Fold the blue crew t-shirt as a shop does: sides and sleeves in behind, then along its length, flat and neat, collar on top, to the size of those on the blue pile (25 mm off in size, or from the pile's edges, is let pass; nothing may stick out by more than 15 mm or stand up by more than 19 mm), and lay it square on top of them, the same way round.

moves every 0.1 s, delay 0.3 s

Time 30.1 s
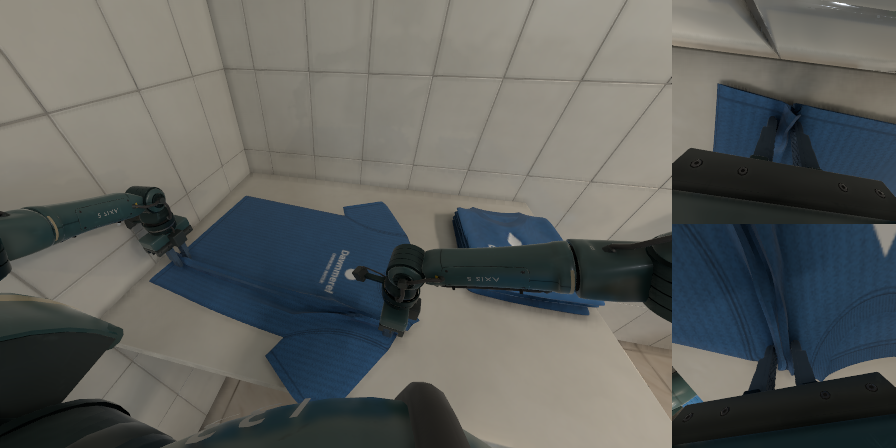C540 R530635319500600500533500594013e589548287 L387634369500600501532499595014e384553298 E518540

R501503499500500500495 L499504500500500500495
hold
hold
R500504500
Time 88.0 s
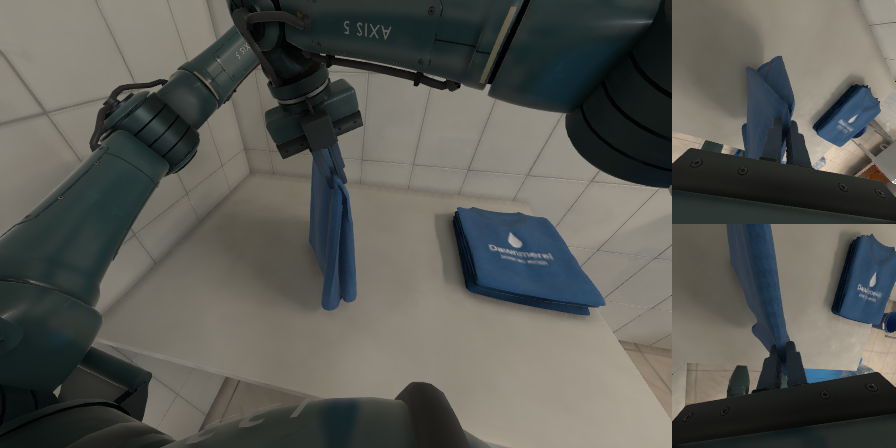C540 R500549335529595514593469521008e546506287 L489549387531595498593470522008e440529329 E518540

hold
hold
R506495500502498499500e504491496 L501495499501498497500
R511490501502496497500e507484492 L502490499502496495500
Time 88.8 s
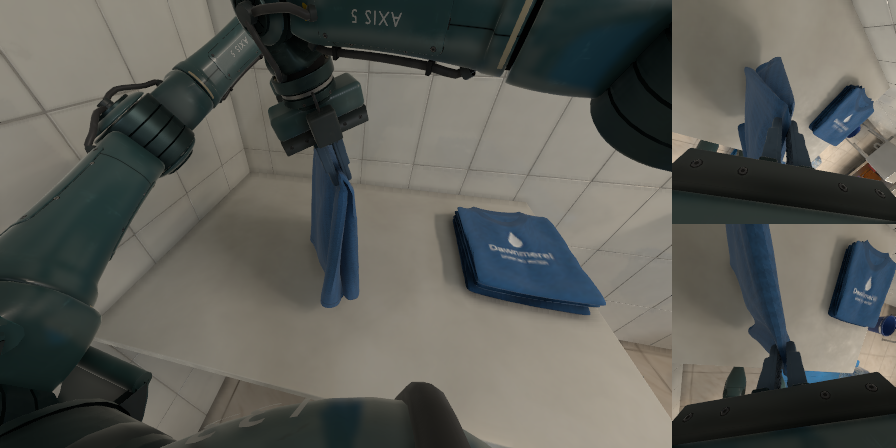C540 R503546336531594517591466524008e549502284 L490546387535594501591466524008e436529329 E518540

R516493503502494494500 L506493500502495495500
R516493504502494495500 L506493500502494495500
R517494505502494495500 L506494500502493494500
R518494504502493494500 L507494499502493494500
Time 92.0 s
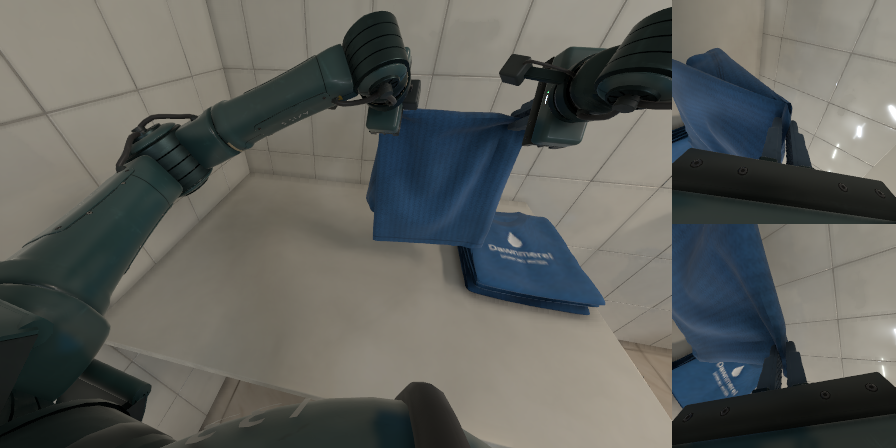C540 R579534362516550585514413548008e615510256 L527534376533549580513413548008e441538330 E518540

hold
hold
hold
hold
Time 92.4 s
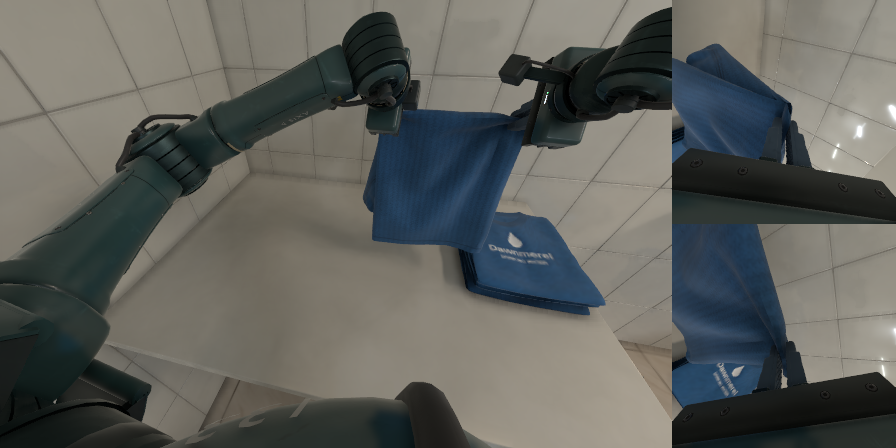C540 R579534362516550585514413548008e615510256 L527534376533549580513413548008e440538330 E518540

hold
hold
hold
hold
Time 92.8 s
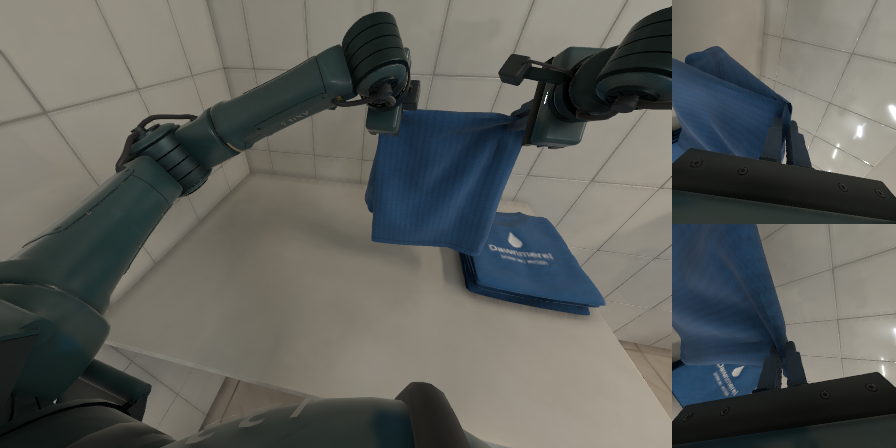C540 R579534362516550585514413548008e615510256 L527534376533549580513413548008e440538330 E518540

hold
hold
hold
hold
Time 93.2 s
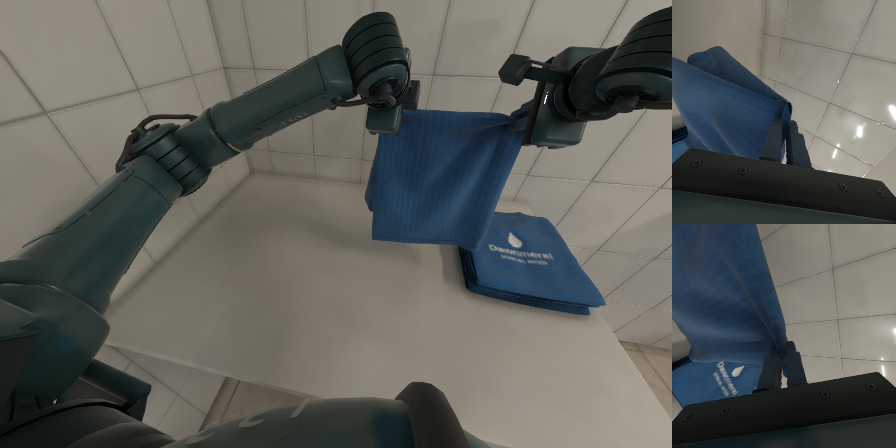C540 R579534362516550585514413548008e615510256 L527534376533549580513413548008e440538330 E518540

hold
hold
hold
hold
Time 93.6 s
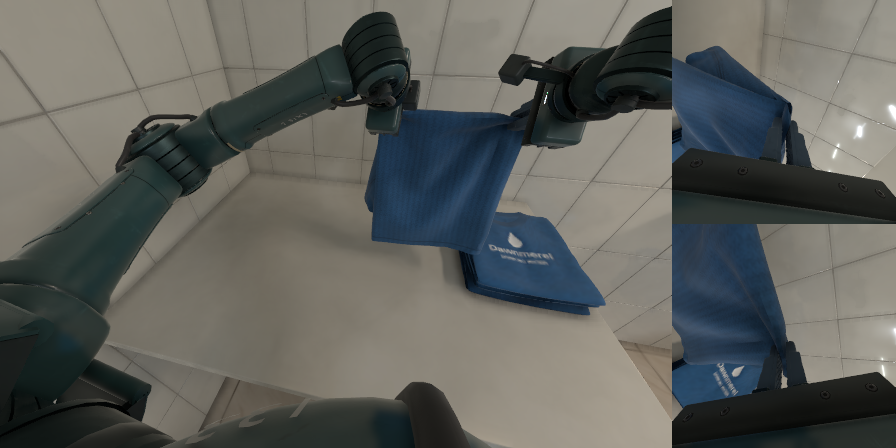C540 R579534362516550585514413548008e615510256 L527534376533549580513413548008e440538330 E518540

hold
hold
hold
hold
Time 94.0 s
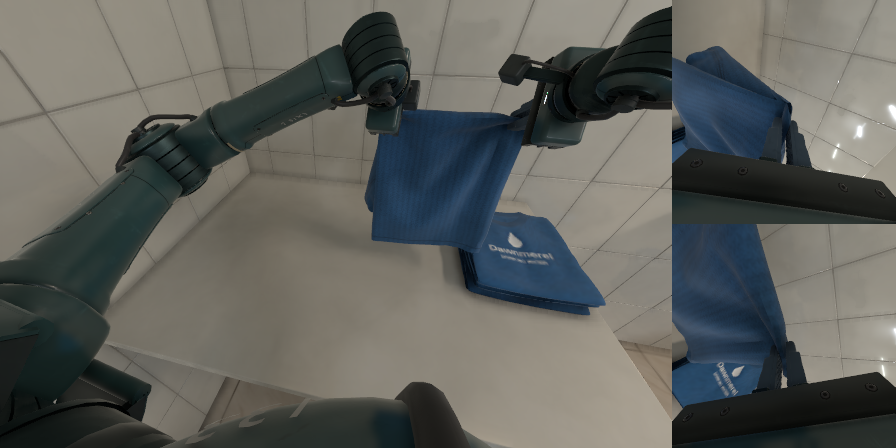C540 R579534362516550585514413548008e615510256 L527534376533549580513413548008e440538330 E518540

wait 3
B502500499
B503500497
B504501496
B505501496
R500499500 B506501496
B506501495
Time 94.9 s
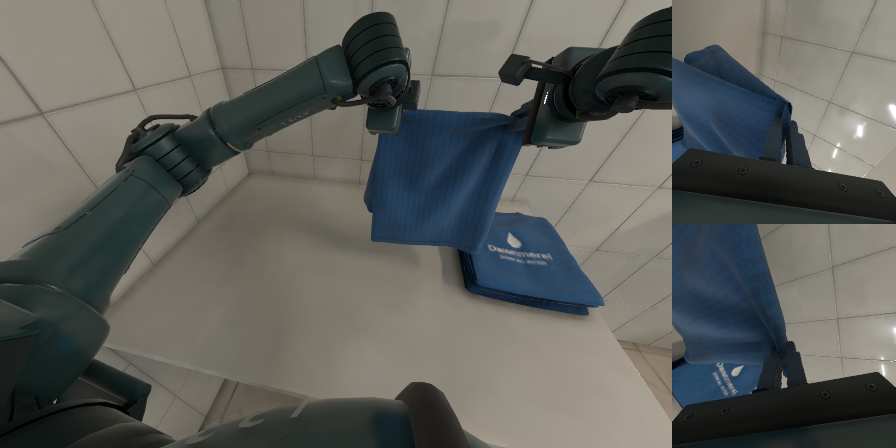C540 R579534362516550585514413548008e615510256 L527534376533549580513413548008e440538330 E518540

B507501494
B508501493
B509501493
B509502493
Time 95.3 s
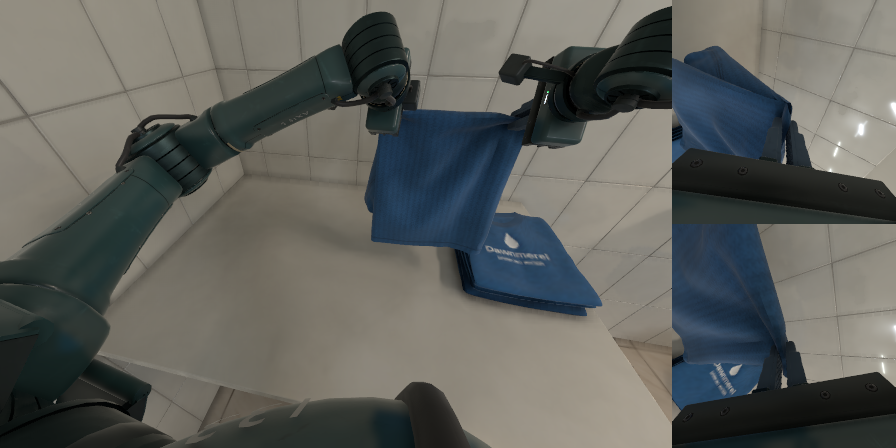C540 R579534362516550585514413548008e615510256 L527534376533549580513413548008e440538330 E518540

B509502492
B510502492
B510501492
B510501491
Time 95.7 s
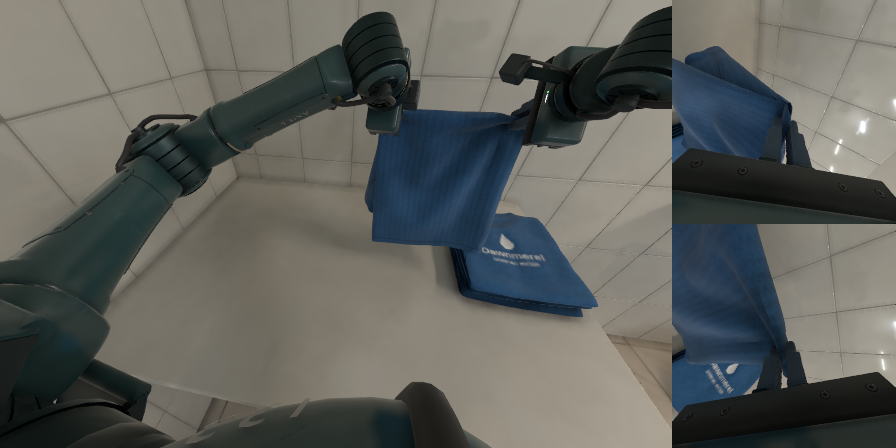C540 R579534362516550585514413548008e615510256 L527534376533549580513413548008e441538330 E518540

B510501491
B511502491
B511502492
B510502492
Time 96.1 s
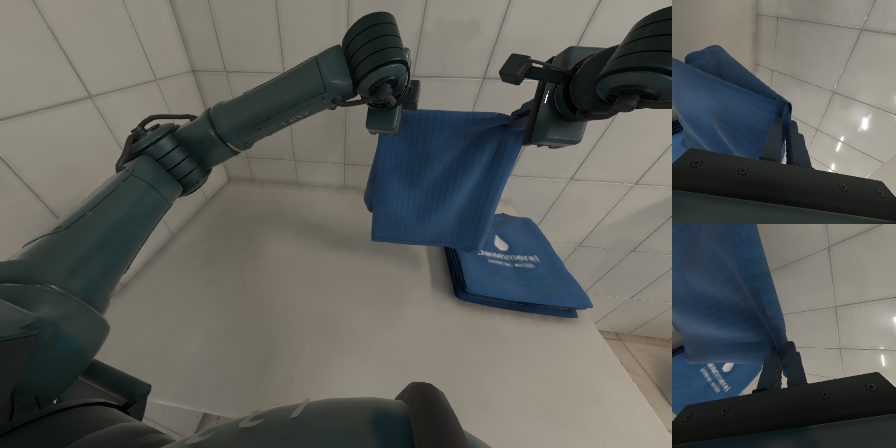C540 R579534362516550585514413548008e615510256 L527534376533549580513413548008e440538330 E518540

B509501492
B509501492
B509501493
B508502493
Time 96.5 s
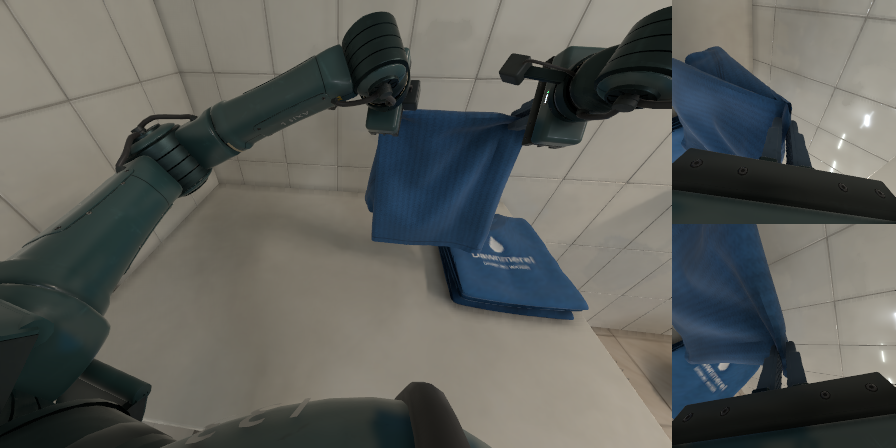C540 R579534362516550585514413548008e615510256 L527534376533549580513413548008e441538330 E518540

B507502494
B507501495
B506500495
B505501495
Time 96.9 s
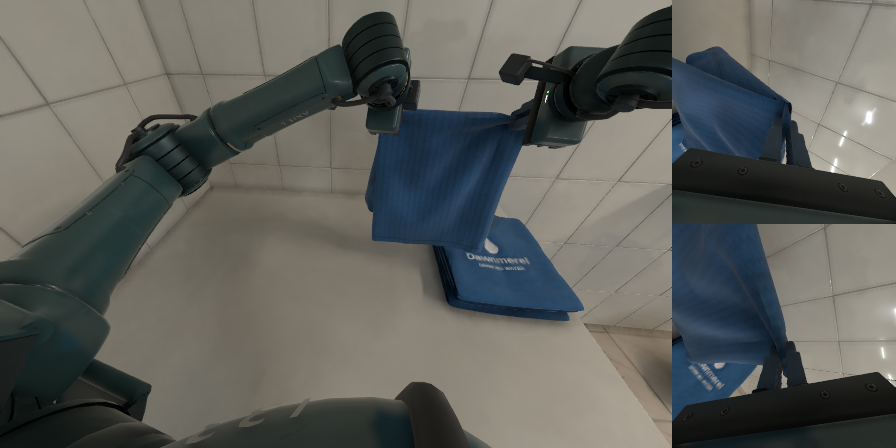C540 R579534362516550585514413548008e615510256 L527534376533549580513413548008e440538330 E518540

B504501496
B503501498
B502500499
hold
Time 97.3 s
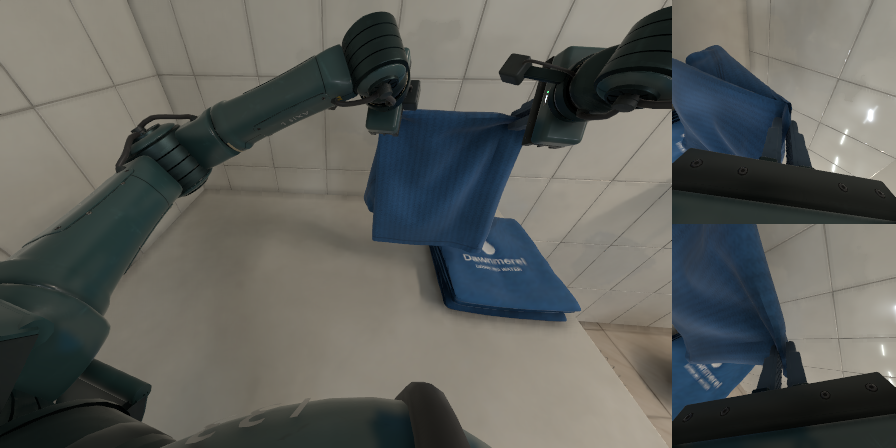C540 R579534362516550585514413548008e615510256 L527534376533549580513413548008e440538330 E518540

hold
hold
hold
hold
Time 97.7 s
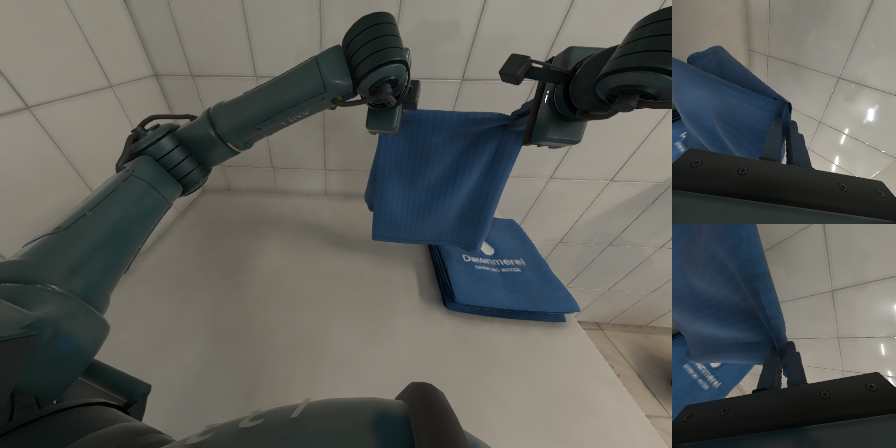C540 R579534362516550585514413548008e615510256 L527534376533549580513413548008e440538330 E518540

hold
hold
hold
hold
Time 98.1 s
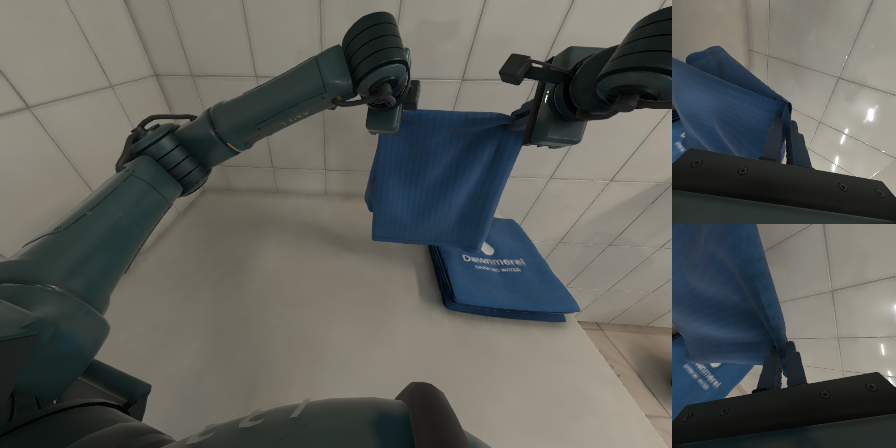C540 R579534362516550585514413548008e615510256 L527534376533549580513413548008e440538330 E518540

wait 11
R504500501 L503500500
R508499501 L507499500
R511499502 L511499500500500499500
R512499502501499499500 L512499500
R514499502 L513499500501501499500
R516499503 L515499500
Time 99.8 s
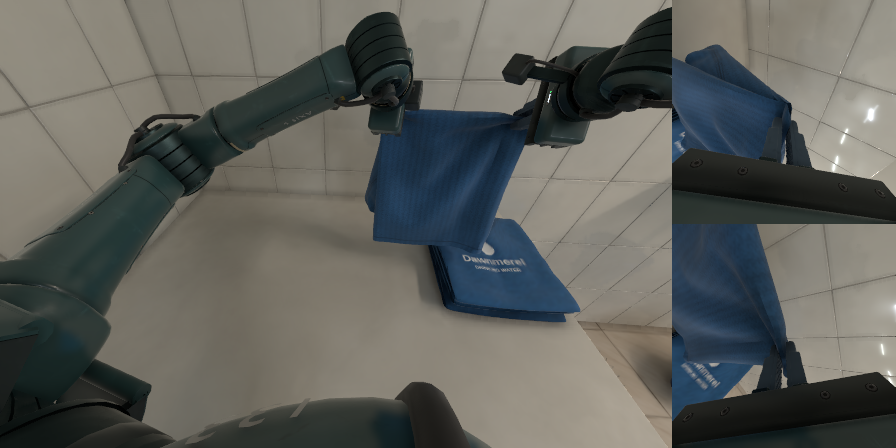C540 R581534362516550585514413548008e616510255 L529534376533549580513413548008e443538330 E518540

R517499504501500499500 L517499500501500498500
R518499504 L518498500
R520498503501499499500 L519498500
R521498503501499499500 L519498500501501499500
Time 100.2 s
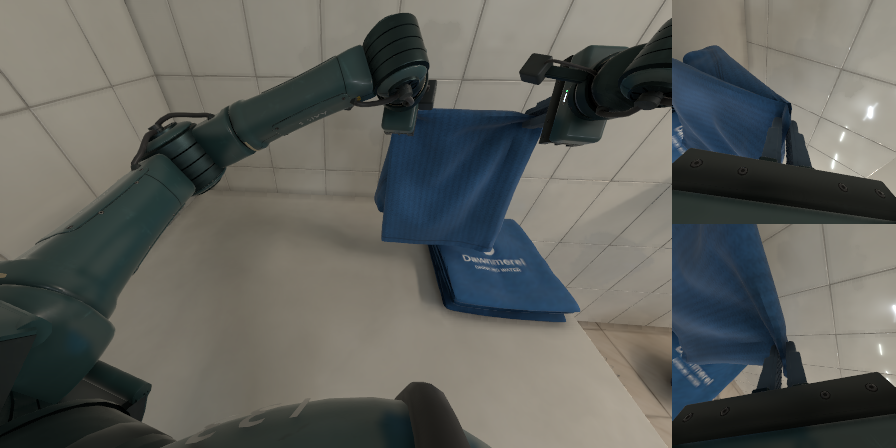C540 R588534363516549586513413548008e618512253 L536534376535548580512413547008e448537330 E518540

R522498504 L520499500501501498500
R521499505501500499500 L521499500
R523498505501499499500 L522499500501501498500
R524498504501499499500 L522499500
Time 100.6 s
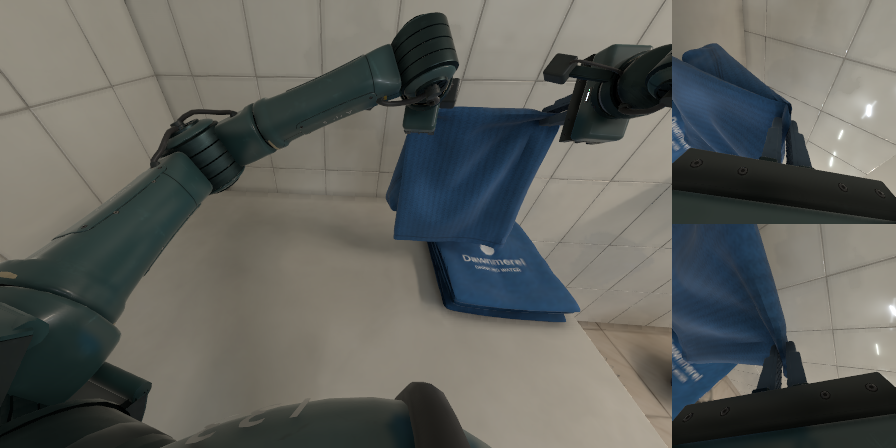C540 R597533365516548586511412547008e620514251 L544533376536547581511412546008e456536329 E518540

R523498504e502500496 L522499501501500498500
R522499504501500498500 L522498500501500498500
R522498504 L521498500501501498500
R523499504501499499500 L521498500
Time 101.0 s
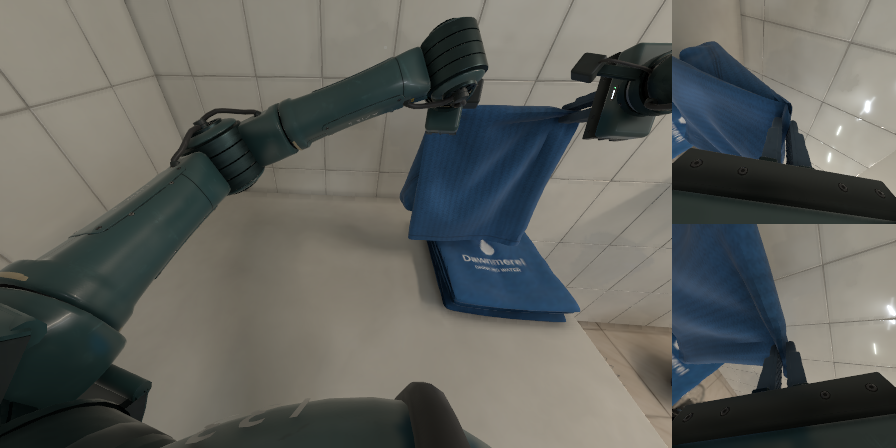C540 R607533367516547587509412546008e622516249 L554533377538545581509411546008e464535328 E518540

R522498504501499499500 L520499500500500498500
R521498504 L521499500
R519499504501500499500 L519499500501501499500
R518499504501499499500 L518498500501501499500e513490493
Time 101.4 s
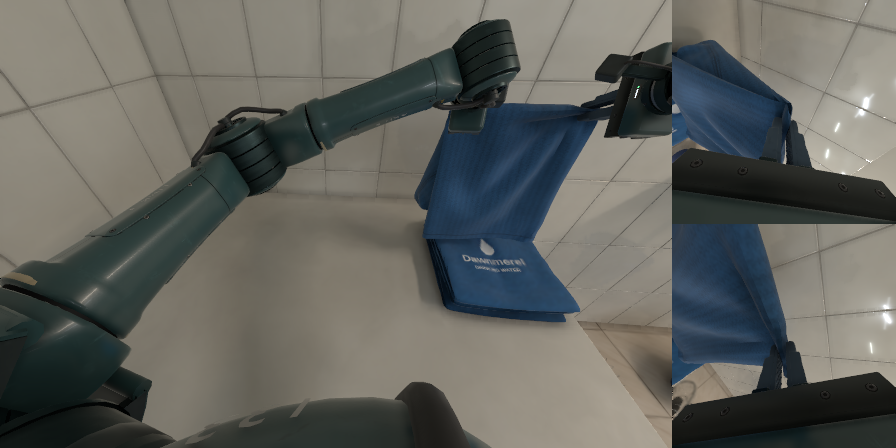C540 R617532369516546588507411545008e623517248 L563532377539544581507411545008e473534325 E518540

R518498503501499499500 L517499500501500498500e512490493
R517498503 L515498500
R515499503501500499500 L514499500500501499500
R512499503 L512499500e510495494
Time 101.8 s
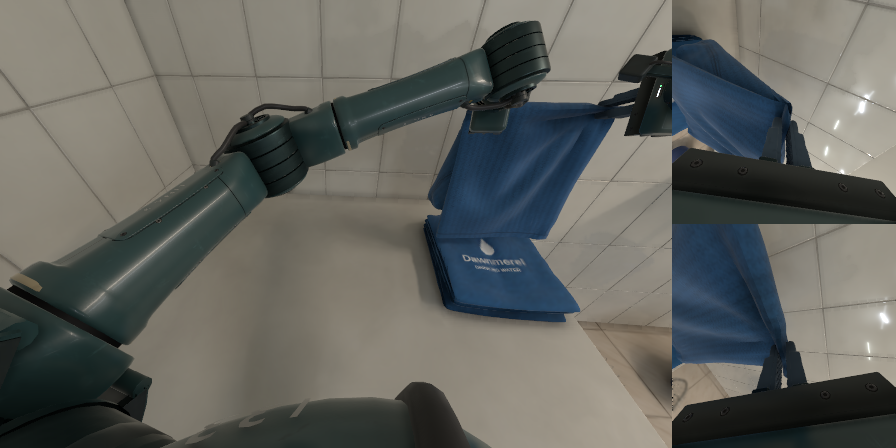C540 R625532371515545588506411544008e623519249 L572532377541542581506410544008e479531322 E518540

R510499502 L510499500501500499500e508493494
R508499501 L508499499501500499500e506494495
R505500501500500499500
L501499500
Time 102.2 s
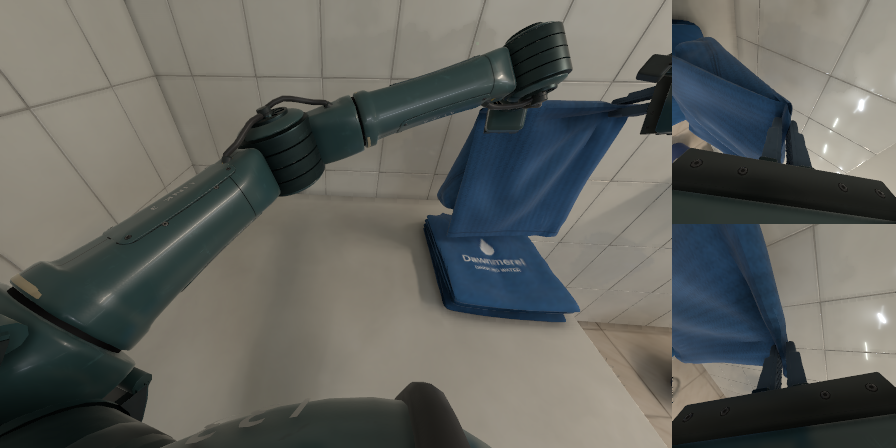C540 R631532372515544589505410544008e623520250 L578532377542542581505410544008e484529319 E518540

hold
hold
hold
hold
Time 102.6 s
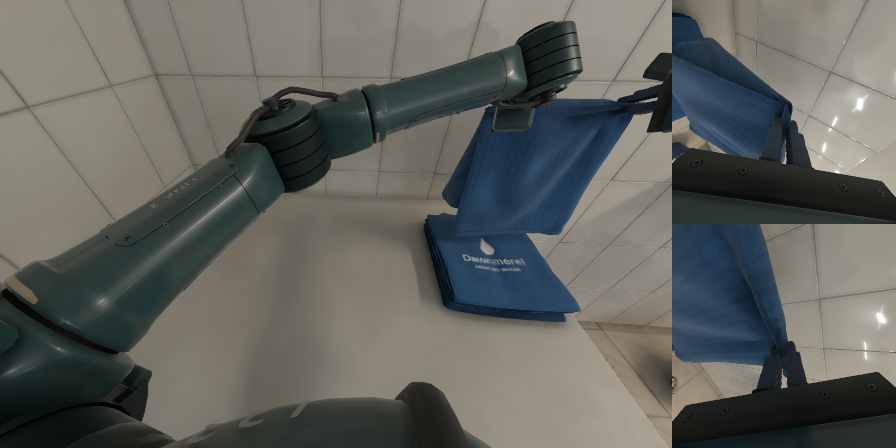C540 R633531372516544588504410544008e623520250 L579531377542541581504410543008e485528318 E518540

hold
hold
hold
hold
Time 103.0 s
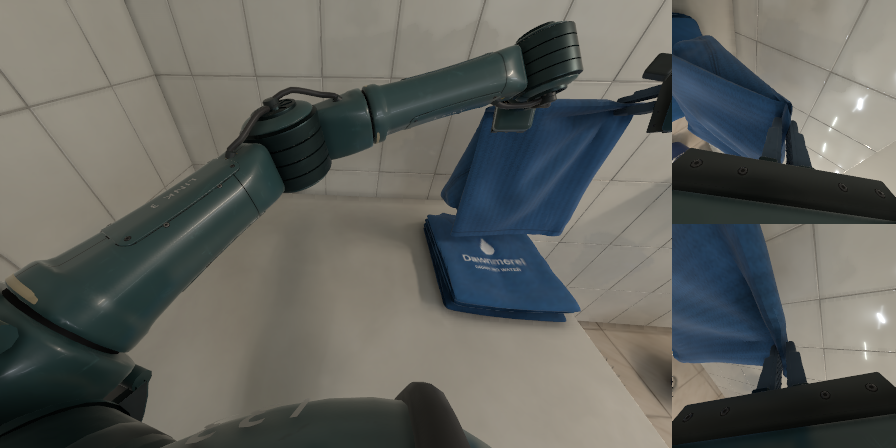C540 R633531372516544588504410544008e623520250 L579531377542541581504410543008e485528318 E518540

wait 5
R500499496 L500499496
R497499475 L497497476
R494499453 L493495454500500499500
R494498442e518507445 L492495443
R495500452e512507455 L495497452
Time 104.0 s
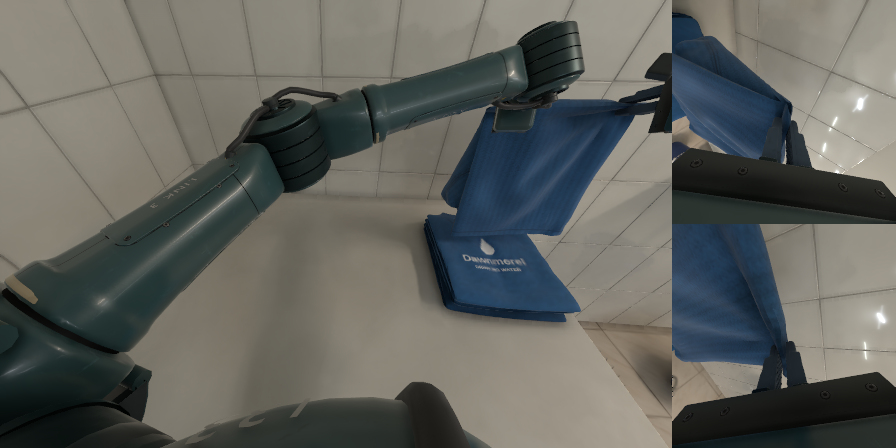C540 R633531368516544588504410544008e625520245 L579531373542541581504410544008e484527318 E518540

R500501505501499501500e499498503 L500500505500501500500
R504501559e484490553 L505502559501502499500
R503503575501500500500e477493567 L505503577502501499500
R502502563503500499500e475499558 L504502564502501499500
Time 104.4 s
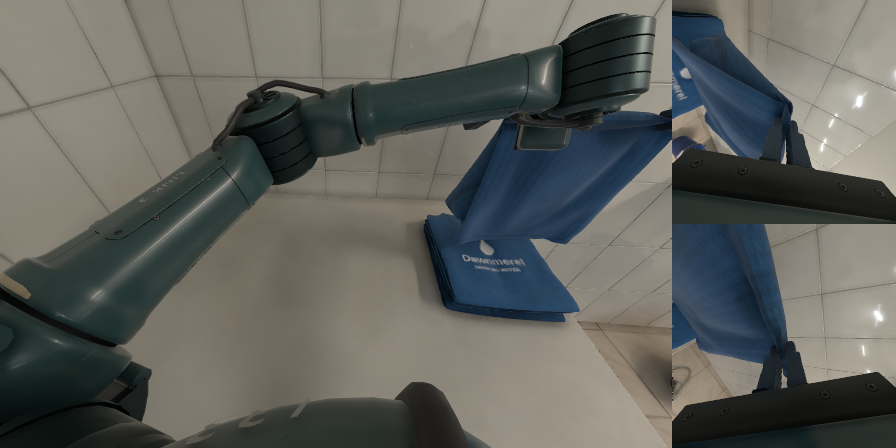C540 R631531354515542589505409542008e629522233 L577530359543540581504410543008e481527321 E518540

R505498551504500499500 L505498551503502499500
R504504542 L504506542
R501524525 L501524525
R501545507498501500500 L500545507498500500500
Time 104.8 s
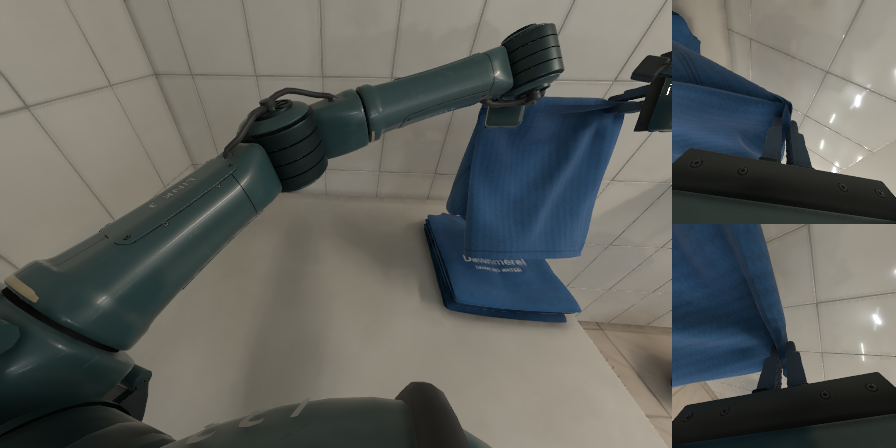C540 R633531382515540590504408540008e618521259 L579530387545538581504409541008e486528318 E518540

R501566496495501501500 L500566497495499501500
R499573491493500501500 L499573491493498501500e495528506
R498559484493499500500 L499558483493498501500e494518505
R498533480496500500500 L498533480496498501500
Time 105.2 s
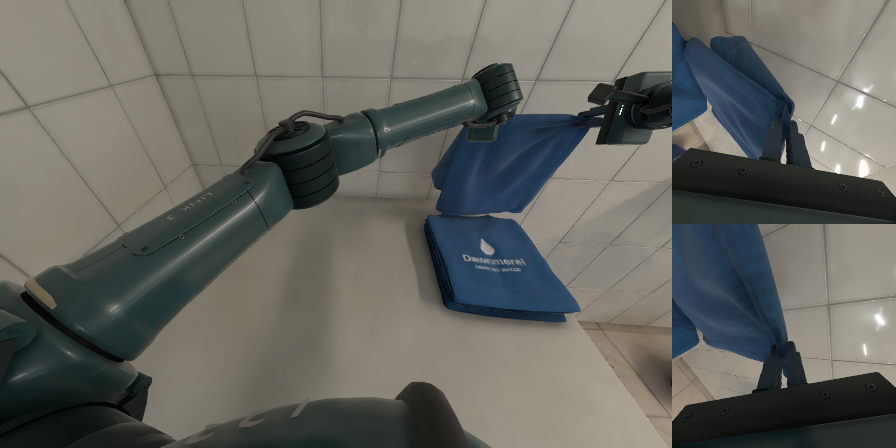C540 R634549387515543589505410543008e616528265 L580548392545541580504410544008e487537318 E518540

R499512486498500500500 L498513487498499501500
hold
R500501501
hold
